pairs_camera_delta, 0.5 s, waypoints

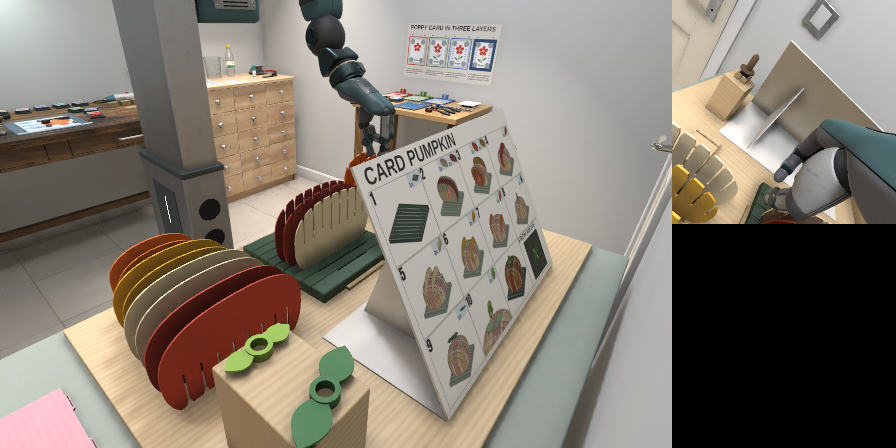R 78 -145 745, 5 90 43, 69 28 -67, 3, tips 15 34 125, 16 60 126, 7 44 74. Base. Camera 1246, 1 -88 -47

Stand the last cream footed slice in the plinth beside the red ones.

position x=+0 y=+0 z=+0 rotation rx=+0.0 ry=+0.0 rz=-0.1 grip=-1 thumb thumb_x=+0 thumb_y=+1 thumb_z=+0 index index_x=+0 index_y=+0 index_z=+0 middle middle_x=+0 middle_y=+0 middle_z=+0 | base forward=+101 left=+0 turn_left=+0.0
